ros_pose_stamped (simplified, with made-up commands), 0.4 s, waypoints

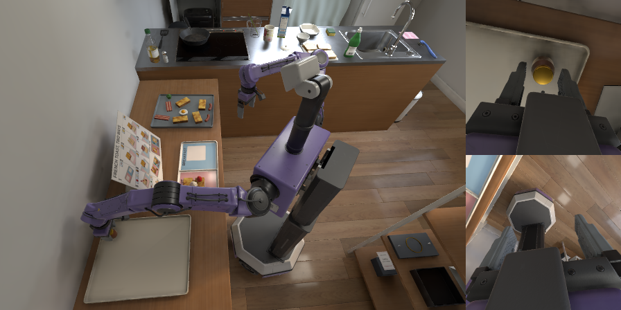R 379 -191 278, 0 0 -100, 0 -100 0, 94. L 559 612 47, 11 10 -99, 63 -77 0, 52. Base. Camera -46 565 1044, 33 -50 -80, -82 -57 2
right_pose: {position: {x: 0.3788, y: -0.1906, z: 0.2782}, orientation: {x: -1.000, y: -0.001, z: 0.000, w: 0.000}}
right_gripper: {position: 0.0940}
left_pose: {position: {x: 0.5589, y: 0.6119, z: 0.0468}, orientation: {x: -0.939, y: -0.336, z: -0.070, w: 0.027}}
left_gripper: {position: 0.0515}
base: {forward: 0.0000, left: 0.0000, turn_left: 0.000}

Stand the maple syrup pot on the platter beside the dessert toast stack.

left_pose: {position: {x: 0.5589, y: 0.6121, z: 0.0297}, orientation: {x: -0.939, y: -0.336, z: -0.070, w: 0.027}}
left_gripper: {position: 0.0485}
